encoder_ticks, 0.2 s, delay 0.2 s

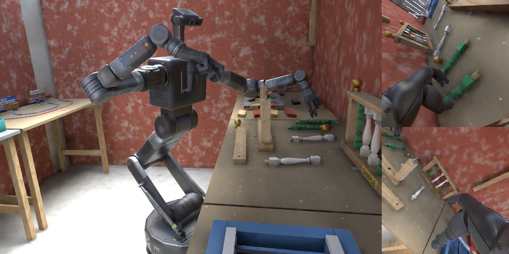R joints 86 78 -46 115 93 -73 -7, 451 -326 1136, 34 -7 -94, 73 65 21, 96, tips 15 -12 123, 23 106 124, 6 106 125, -10 40 66, -22 39 60. L joints 38 55 -8 71 82 -77 -79, 536 499 862, 30 17 -94, -49 87 0, 42, tips 15 -19 124, 24 -76 125, 6 -76 125, -10 -41 66, -21 -39 59. Torso joints 253. Base. Camera 1080 -1106 1267, -65 71 -27, 75 66 -6
3025,2937,1526,3354,3104,1221,1972,96,15,-12,123,23,106,124,6,106,125,-10,40,66,-22,39,60,2480,2674,1952,2851,2979,1174,1152,42,15,-19,124,24,-76,125,6,-76,125,-10,-41,66,-21,-39,59,253,0,0,2048

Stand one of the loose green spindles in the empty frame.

3025,2937,1526,3354,3104,1221,1972,96,15,-12,123,23,106,124,5,106,125,-10,41,67,-21,40,61,2472,2643,1944,2792,2969,1208,1096,42,15,-18,124,24,-76,125,6,-76,125,-10,-41,66,-21,-39,59,253,0,0,2048
